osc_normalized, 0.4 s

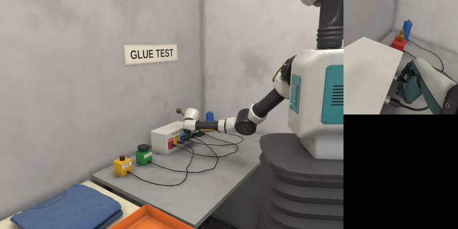R 462 -644 43, 31 -19 -93, -51 -86 0, 1, tips 17 34 106, 19 57 108, 7 45 63, -10 43 56, -22 42 51. Base. Camera 312 785 569, 18 -95 -25, -98 -17 -4

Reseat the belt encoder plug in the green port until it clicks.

[-0.024, 0.005, -0.004, 0.000, 0.000, 0.000, 1.00, 0.000, 0.000, 0.000, 0.000, 0.000, 0.000, 0.000, 0.000, 0.000, 0.000, 0.000, 0.000, 0.000, 0.000, 0.000, 0.000, 0.000, 0.000]
